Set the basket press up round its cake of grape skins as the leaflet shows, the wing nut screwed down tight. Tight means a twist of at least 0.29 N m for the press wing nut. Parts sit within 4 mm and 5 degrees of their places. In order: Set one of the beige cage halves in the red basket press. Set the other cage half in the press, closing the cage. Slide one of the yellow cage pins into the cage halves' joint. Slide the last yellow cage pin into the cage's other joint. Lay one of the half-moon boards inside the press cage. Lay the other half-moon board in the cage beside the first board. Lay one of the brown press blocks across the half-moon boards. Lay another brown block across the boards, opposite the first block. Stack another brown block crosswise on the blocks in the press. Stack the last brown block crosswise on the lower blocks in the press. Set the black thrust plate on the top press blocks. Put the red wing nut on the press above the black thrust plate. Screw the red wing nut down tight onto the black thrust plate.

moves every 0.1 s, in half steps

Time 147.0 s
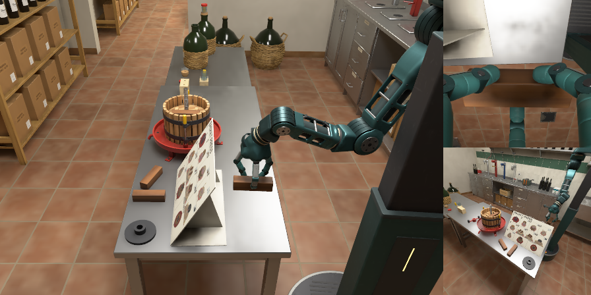C534 R529675474499600498585500447045t500470651i525514651m472516652e608638476

R495370510497514503500
R497372508497514503500
R500386506497512503500
R501408504496510501500
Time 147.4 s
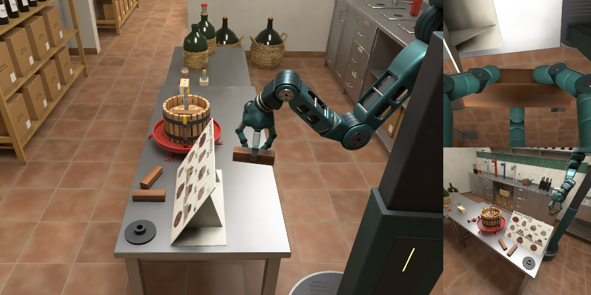C534 R529650476495600496580501440045t500470651i525514651m472516652e599633475

R501446504
R500480503500502500500
hold
hold
hold
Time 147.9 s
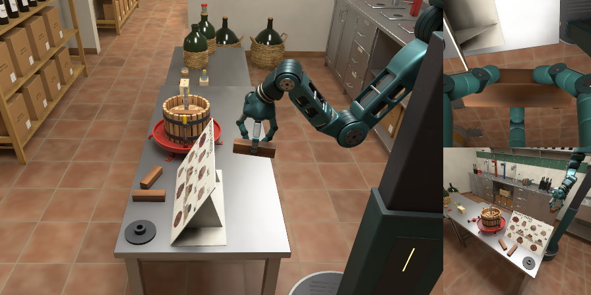C534 R529645476495600495579501438045t500470651i525514651m472516652e595631475

B497500498
B493500494
B487500488
B482500483
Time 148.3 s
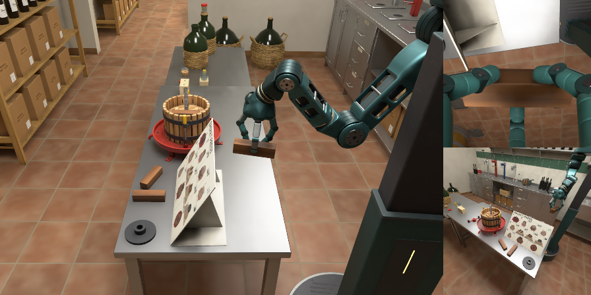C534 R529645476495600495578501437045t500470651i525514651m472516652e595631473

B477500478
B472501474
B467501469
B462501466
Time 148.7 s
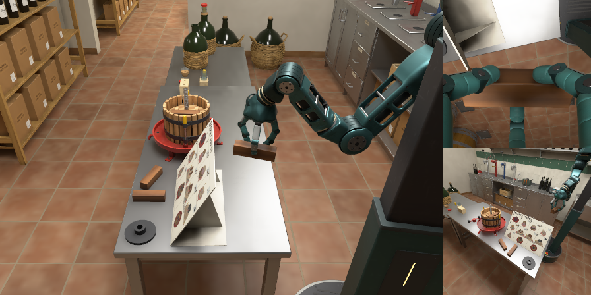C534 R529645472495600496573501431045t500470651i525514651m472516652e595631464

B458501463
B453502458
R500498497 B449502454
B445503451
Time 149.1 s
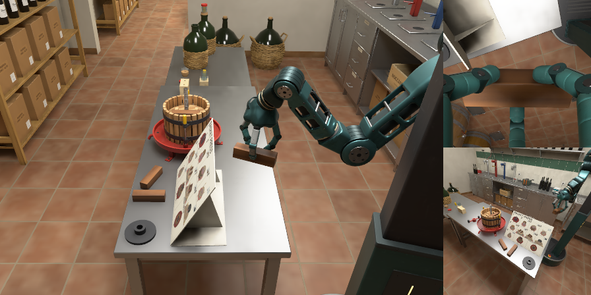C534 R529645466494600496564501423045t500470651i525514651m472516652e593631450

R500500500 B442503448
B439503446
B436503444
B433504440
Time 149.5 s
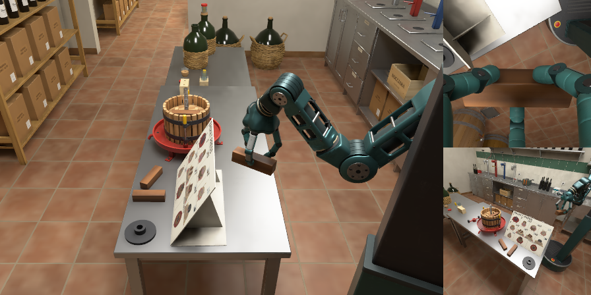C534 R528645459494600497550501414045t500470651i525514651m472516652e588631432

B431504438
B429504438
B427505436
B426505433
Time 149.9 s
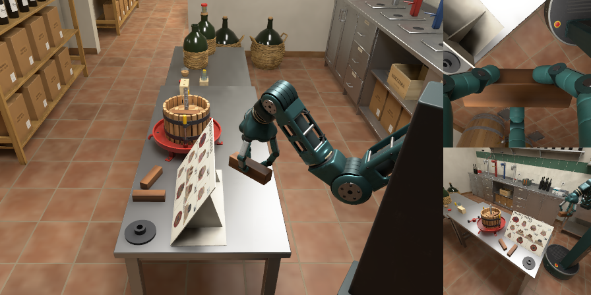C534 R525645451493600498535501406045t500470651i525514651m472516652e579631413

B426505435
B425505435
B425505434
B425505434
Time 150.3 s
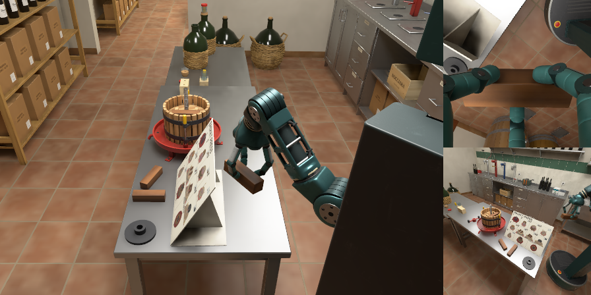C534 R520645443493600500515501401045t500470651i525514651m472516652e565631394

B426505435
B427505436
B429505438
B431504440
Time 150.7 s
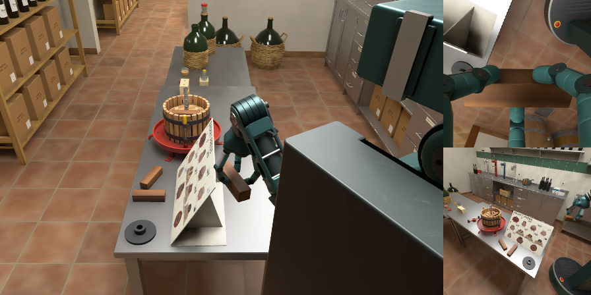C534 R513645435493600501493501400045t500470651i525514651m472516652e549631379

B433504442
B435504442
B438504445
B442504449
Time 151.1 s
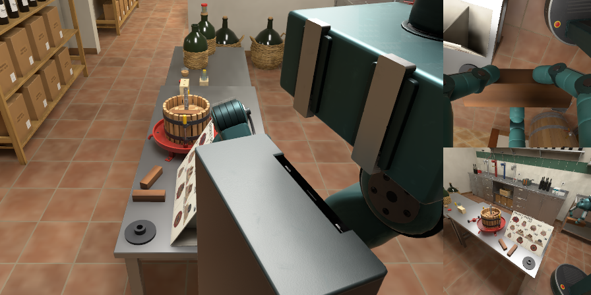C534 R506645430494600503475501403045t500470651i525514651m472516652e531631369

B445503452
B449503457
B453503460
B457502464
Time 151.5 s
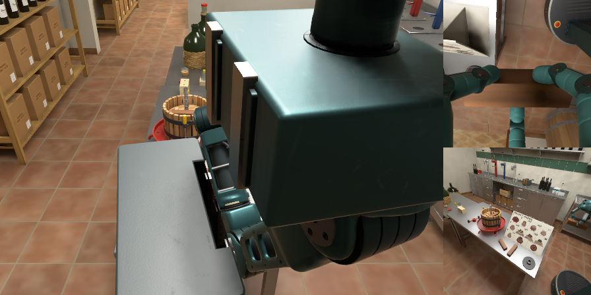C534 R500645427494600503462501408045t500470651i525514651m472516652e517631363

B461502469
B466502473
B471501478
B476501484
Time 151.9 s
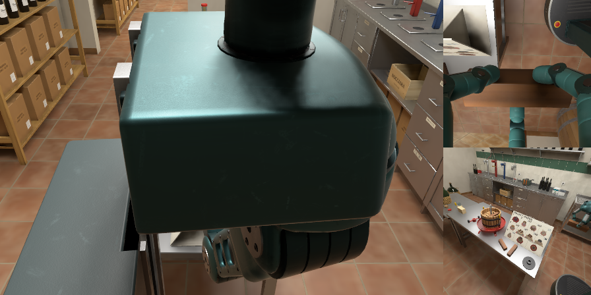C534 R496645426495600504454501411045t500470651i525514651m472516652e506631360

R500498500 B481501487
B487501491
B492501495
hold
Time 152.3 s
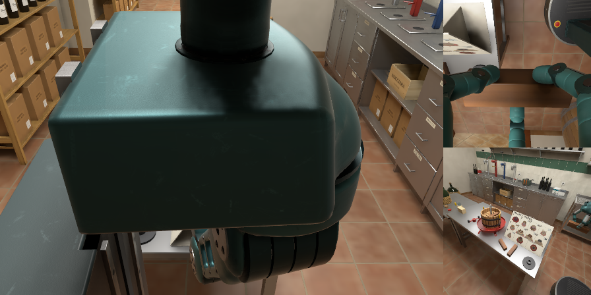C534 R493645425495600504450501413045t500470651i525514651m472516652e501631359

B497501496
B493501491
B487501486
B482501484
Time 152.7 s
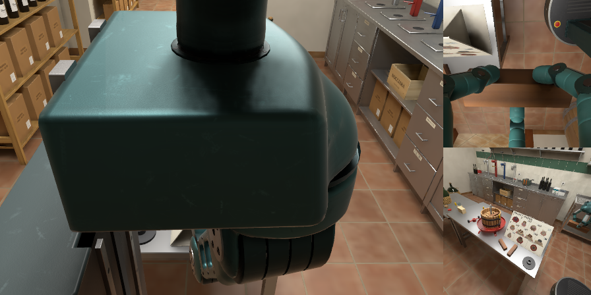C534 R494645425494600504448501414045t500470651i525514651m472516652e499631359

B477501482
B471501478
R500500500 B466501475
B462501471
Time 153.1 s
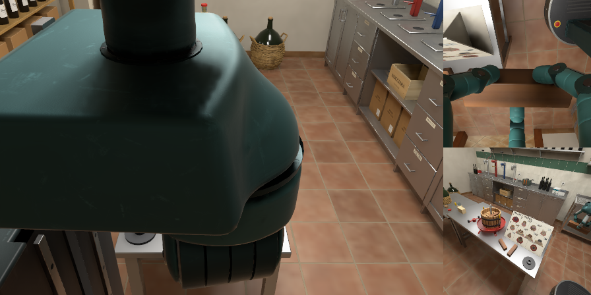C534 R491645424495600505442501419045t500470651i525514651m472516652e491631358

B458501466
B453501461
B448501456
B445502452
